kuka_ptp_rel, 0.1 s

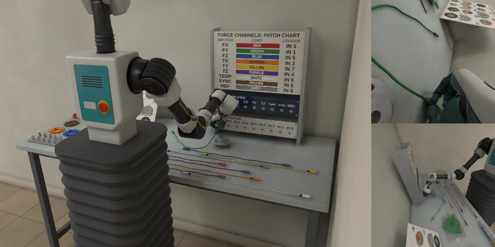R joints 34 3 69 39 -73 -98, 631 -167 54, 52 -5 -85, 10 99 0, 0, tips 17 36 107, 19 53 109, 6 45 63, -10 43 56, -22 42 51. Torso joints 439. Base. Camera -927 -732 736, 84 41 -36, 42 -91 -5

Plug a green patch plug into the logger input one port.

PTP_REL {A1 0.61, A2 0.01, A3 -0.94, A4 0.07, A5 0.23, A6 -0.25}
